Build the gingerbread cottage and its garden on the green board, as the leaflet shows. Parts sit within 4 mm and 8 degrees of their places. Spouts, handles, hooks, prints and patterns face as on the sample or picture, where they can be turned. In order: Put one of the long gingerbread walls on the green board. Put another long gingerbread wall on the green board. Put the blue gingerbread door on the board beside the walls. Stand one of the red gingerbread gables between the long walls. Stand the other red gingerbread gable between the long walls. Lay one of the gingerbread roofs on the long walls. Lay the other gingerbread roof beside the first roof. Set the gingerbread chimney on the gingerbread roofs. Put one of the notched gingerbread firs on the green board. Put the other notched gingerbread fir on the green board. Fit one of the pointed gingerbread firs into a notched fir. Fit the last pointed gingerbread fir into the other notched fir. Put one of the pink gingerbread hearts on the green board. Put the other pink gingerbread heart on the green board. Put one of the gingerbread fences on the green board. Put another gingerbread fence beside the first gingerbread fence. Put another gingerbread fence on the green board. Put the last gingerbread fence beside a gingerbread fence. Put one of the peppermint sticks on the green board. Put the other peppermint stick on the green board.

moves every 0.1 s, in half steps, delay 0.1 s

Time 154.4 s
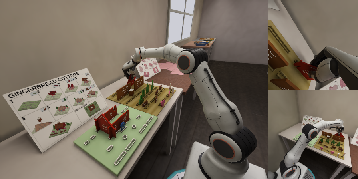C527 R487601506515591538413494549003t521553677i534578679m509578679r486557594l469556585e560536380

R500496498t501508498i499498499m500497498r500501498l501500498
R500482498t501514496i499497498m500494497r500500496l501501496
R501464496t501515495i499494497m499493497r500500496
R502440492500498500500m499493497r500500496l501501496
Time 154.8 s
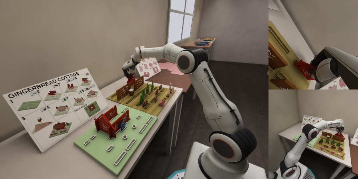C527 R487598506515591538413494549001t522556676i534578678m509578678r486557591l470556582e560536379

R501426486500496500500i498493498r500500496l501501497
R497420465500488500500t501513496i498493498r500500496l501501497
R495422440500478500500m500493497r500501496l500501497
R495430419500472502500
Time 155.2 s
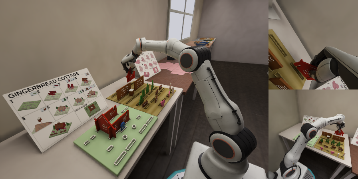C527 R486581498512591540409494540001t521555676i533578678m509577678r486557586l470558577e563531375

R494448405498466502500r500501496l500501497
R493468398498464500500
R492478396498464500500r499501497l500501497
R491488398498464502500
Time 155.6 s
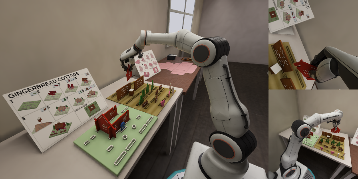C527 R484573478501591542401494516001t521555676i533578678m509577678r486558582l469559574e570523361

R491494398496462501500r499502498l500501498
R493498398496462499500
R493498398496464499500
R494500396496462501500r500502499
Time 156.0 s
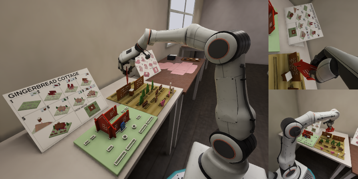C527 R482572456489590541401494488001t521555676i533578678m509577678r486560580l469560572e576518351

R493500398496462501500
R491500398496462499500
R491500400496464499500
R493502398496462499500
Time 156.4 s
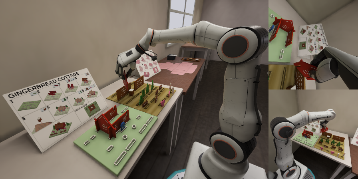C527 R479572434478590537408493461001t521555676i533578678m509577678r486561579l469560572e580516342

R493502398496462499500
R491502400496462499500
R490502402496462499500
R491504400496462499500
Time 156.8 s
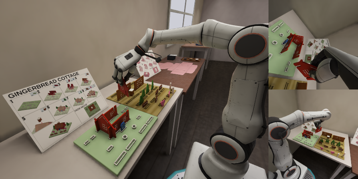C527 R477572412468590529423493437001t521555676i533578678m509577678r486561579l469560572e583515337

R492506402496464499500
R493508410496466499500
R493510419496470499500
R495512440496476499500
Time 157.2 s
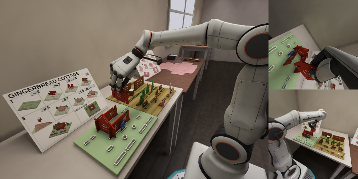C527 R475574392462590520441493420001t521555676i533578678m509577678r486561579l469560572e585515333

R497512458497484497500
R498510479497492497500
R502508492498496500500
hold
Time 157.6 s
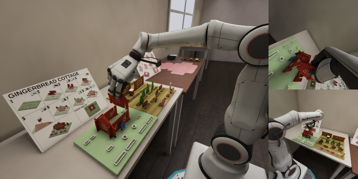C527 R474576386462591517447493415001t521555676i533578678m509577678r486561579l469560572e585515333

hold
R500500500
hold
hold
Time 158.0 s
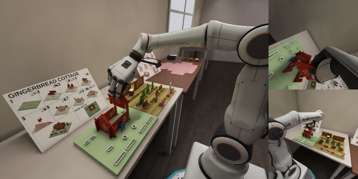C527 R474576386462591516447493415001t521555676i533578678m509577678r486561579l469560572e585515333

R502498498
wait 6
R502500502
hold
R502498500
hold
hold
R504510501500498500500
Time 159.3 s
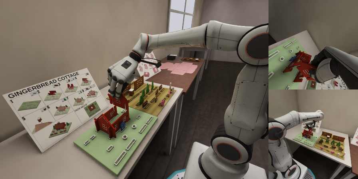C527 R474576386462591516447493415001t521555676i533578678m509577678r486561579l469560572e585515333

R503522503500496500500
R503524503
R504520501
R502516498
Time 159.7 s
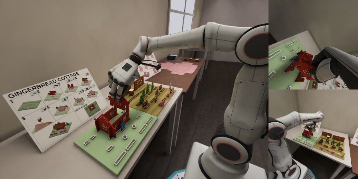C527 R475580386462591515449493414001t521555676i533578678m509577678r486561579l469560572e584515334

R502514500
R502510500
R502506500
hold
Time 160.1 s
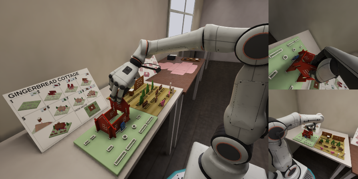C527 R475584386462591515449493414001t521555676i533578678m509577678r486561579l469560572e584515334

hold
hold
R502512500502500500500
R502528500
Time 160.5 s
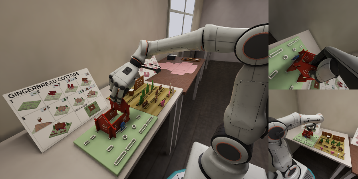C527 R475584386461591515449493414001t521555676i533578678m509577678r486561579l469560572e584515334

R500538498
R500538498500498500500
R502538498
R502536500
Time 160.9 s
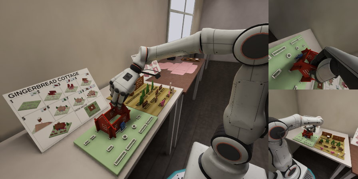C527 R475594386462591516449494414001t521555676i533578678m509577678r486561579l469560572e583515335

R502528500
R502520500
R502510500
R502504498
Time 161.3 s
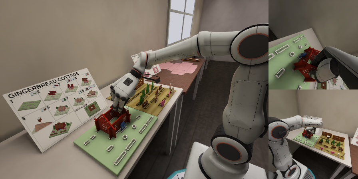C527 R474599386461591516449493414001t521555676i533578678m509577678r486561579l469560572e582515336

R502502498
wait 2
Rt501507498i499497499m500497499
R502500500t501500500i500499500m500499500
Rt500499500i500501500m500501500
Rt500499500i500502500m500502500
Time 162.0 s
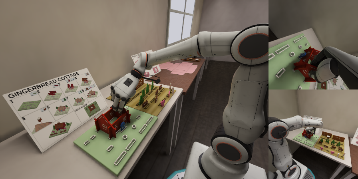C527 R475599386461591516449494414004t521553677i533578678m509578678r486561579l469560572e582515336

Rt500498500i500503500m500503500
Rt500498500i500503500m500503500
Rt500494500i500506500m500506500r500497504l501497503
Rr500496505l500498504
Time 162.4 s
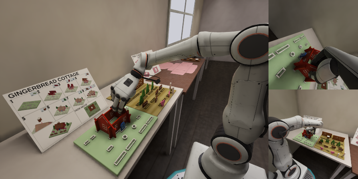C527 R475599386462591516449494414009t521551677i533582678m509581678r486561580l469560572e582515336

Rr500498508l501497508
R500496500r500499506l500499505
R500480500
R502458498r500500503l500500502
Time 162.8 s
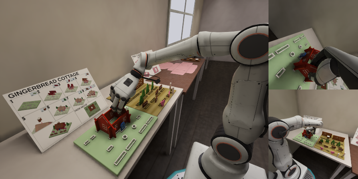C527 R474597386462591516449493414018t521547677i533586678m509586678r486557589l469556580e582515336

R502434500r500500503l501500502
R502418502500502500500r500500503l501500502
R501406506500504500500r500500503l501500502
R499402514498510500500t500498500i500502500m500502500l500500502
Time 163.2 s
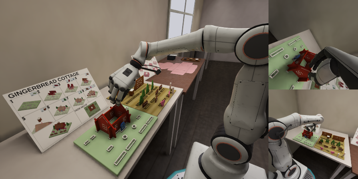C527 R475581387461591516448494415018t521547677i533586678m509586678r486557592l470556582e584515334

R499422533495520497500
R500450549491530496500l501499501
R498478555488536497500l501499501
R500496555490536500500
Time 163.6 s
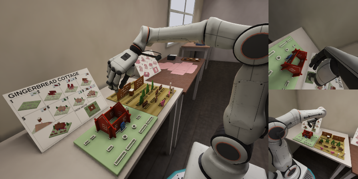C527 R475568396468593518432490427021t521545677i533588678m509588678r486557593l470555584e583515336

R500510557492536500500
R500516557492538498500
R500518557490538498500
R500518557490536498500
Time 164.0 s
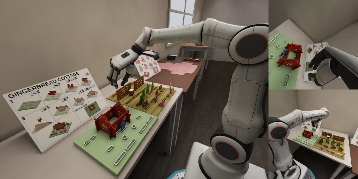C527 R474571408474595518415486450021t521545677i533588678m509588678r486557594l470555584e582515338

R500520557492536498500
R500520555492538498500
R500520555492538498500
R500520557492536498500
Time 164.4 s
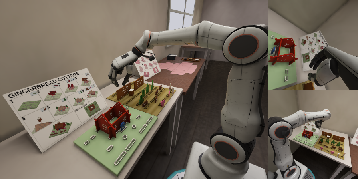C527 R474575420481597516404485476021t521545677i533588678m509588678r486557594l470555584e580516341

R500520557492536498500
R500518557494538499500
R500520557492538498500
R500522557492536498500
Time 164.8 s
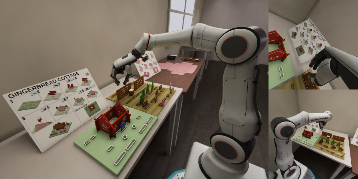C527 R474579433487598513401486504021t521545677i533588678m509588678r486557594l470555584e577517345

R500522557492536498500
R500522557492536498500
R500522557493536496500
R500524557493536496500
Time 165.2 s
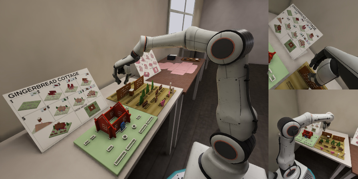C527 R474583444491599508405489528021t521545677i533588678m509588678r486557594l470555584e574518350

R501524553494534499500
R500524547494530499500
R501522535497524497500
R501518523498516498500
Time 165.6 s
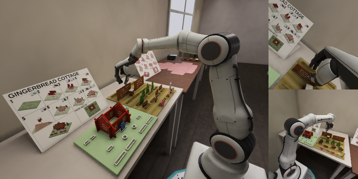C527 R474589455495600503415494552021t521545677i533588678m509588678r486557594l470555584e569521357

R502512511500508500500
R501506504502504500500
R502504500
hold
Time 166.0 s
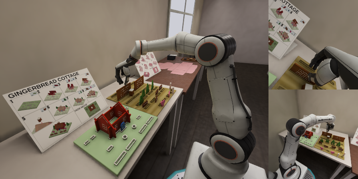C527 R474591457495600503417494556021t521545677i533588678m509588678r486557594l470555584e568522358

hold
hold
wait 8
R500516498
R498534498
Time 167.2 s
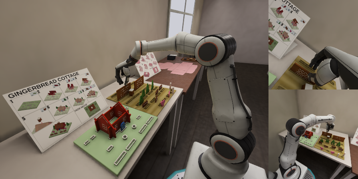C527 R474592457495600504417494556021t521545677i533588678m509588678r486557594l470555584e568522358

R500542498
R502536498t500503500i500496500m500496500
R502524498t500505500i500494500m500494500
R502510498t500505500i500494500m500494500
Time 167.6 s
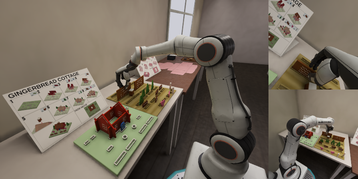C527 R474600457495600503417494556015t521548677i533585678m509584678r486557594l470555584e568522359

R500502498t500505500i500494500m499494500
Rt500505500i500494500m500494500
Rt500505500i500494500m500494500
Rt500505500i500494500m500495500
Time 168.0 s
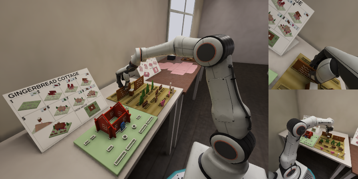C527 R474601457495600503417494556004t521553677i534578679m509577679r486557594l470555584e568522359

Rt500504499i500498499m499498499
Rt501508497i499497498m499497497r500500496l500501497
R502496498500498500500t501509496l501501496
R502482500t501510497i499494498m500494498r500500496
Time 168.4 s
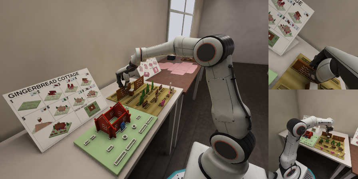C527 R474601457495600503417494555002t521554677i534577678m509577678r486557590l470556582e568522359

R502464500r500500496l501501496
R501444496t501509498r500500496
R501432488498500498500m500495498r500501496l500501497
R498420471495500493500r500501496l500501497
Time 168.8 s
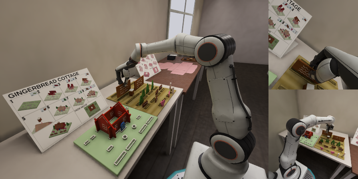C527 R474590456496600503417495555002t521553677i534576678m509576679r486558586l470557578e568521357

R494418452492500488500
R492426433489500485500r499501496l500501497
R491438418488500481500
R489454410486500479500r499501497l500501497
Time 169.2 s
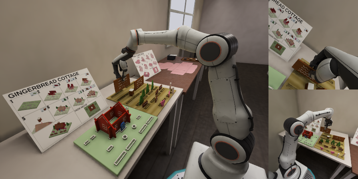C527 R473575442506600496417507555002t521553677i534576678m510576679r486559581l469559574e567521354

R488466405484500478500
R488474401483498476500r500502499
R489480399483498476500
R488488401483500476500
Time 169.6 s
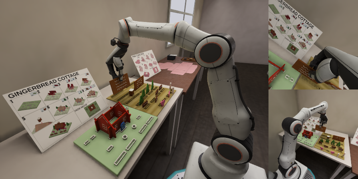C527 R471569421522597486419526553002t521553677i534576678m510576679r486560580l469559572e563521351

R489490399483500476500
R489492397483498476500
R489492397483498476500
R489494399481498473500
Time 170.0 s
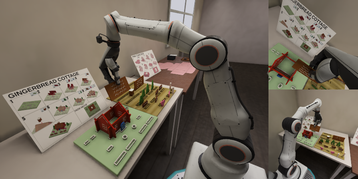C527 R470567402536591477424542550002t521553677i534576678m510576679r486560580l469559572e559522350

R488498401481500473500
R490518406483500476500
R490540412484498480500
R495560436489498485500
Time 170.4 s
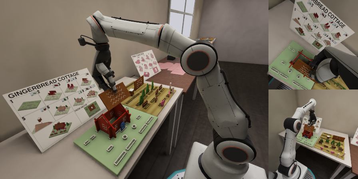C527 R468569380550580467433560544002t521553677i534576678m510576679r486560580l469559572e551525349

R498568461492500490500
R502556482
R501540494
R502520500500500500500
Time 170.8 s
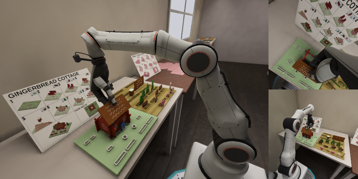C527 R467582373555575464437566540002t521553677i534576678m510576679r486560580l469559572e550525346

R502508500
R504502501
hold
hold
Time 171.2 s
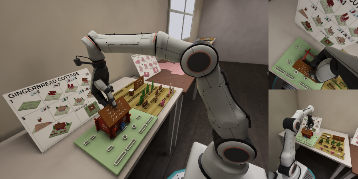C527 R467584373556575464437567540002t521553677i534576678m510576679r486560580l469559572e550525346

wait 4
R502500502
hold
R504498501t502510497i499496499m499495497r500501499
hold
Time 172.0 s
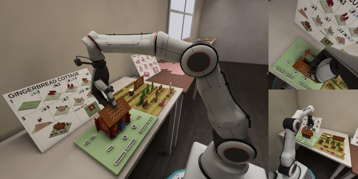C527 R467584373556575464437566541002t522553677i534576678m509576679r486561580l469559572e550525346

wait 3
R502498500
hold
hold
R500510500496500499500
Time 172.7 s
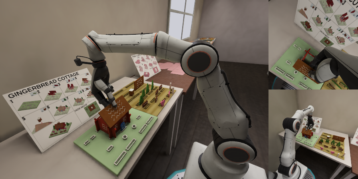C527 R467584373556575464437566541002t522553677i534577679m509576678r486561579l469559572e550525346

R498522500493500496500
R498524500493500496500
R500518498
R504512499498502500500
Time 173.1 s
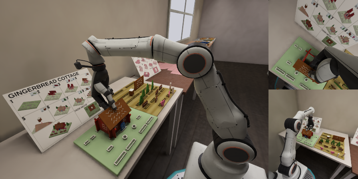C527 R467588372557572461439569538002t522553677i534577679m509576678r486561579l469559572e548527348

R504506501
R502500500500500500500
R502498500
hold
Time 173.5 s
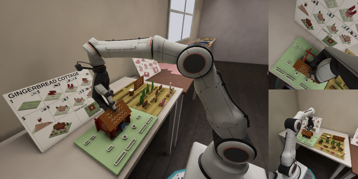C527 R467589372557572460439570538002t522553677i534576679m509576678r486561579l469559572e548527348

R502500500
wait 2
R502498500t501508498i499497499m500497499
R500496502t500503500i500499500m500499500
Rt500499500i500501500m500501500
Rt500499500i500501500m500501500
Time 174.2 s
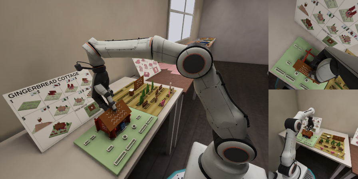C527 R466589373557572460439570538004t522552678i534577679m509577679r486561579l469559572e547527348

Rt500498499i500502499m500502499
Ri500503500m500503500
Rt500495500i500507500m500507500r500499502l500499502
Rt500495500i500508500m500508500
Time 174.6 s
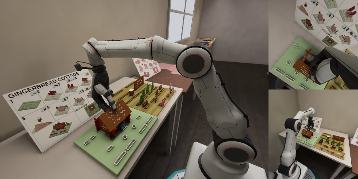C527 R467589373557572460439570538008t521550677i534580679m509579678r486561579l469559572e547527348

Rt500497500r500497508l500499506
Rr500498506l502496506
R502496500t500501500r500496506l501498508
R492486507i499500500r500498505
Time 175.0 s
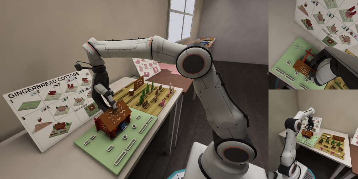C527 R466589373557572460439570538019t521546677i534587678m509586678r486557588l470555580e547527348

R484472515l500501504
R491450525502500502500r500500503l501500502
R503434533503500505500r500501502
R521440556506500510500r500501502l501499501
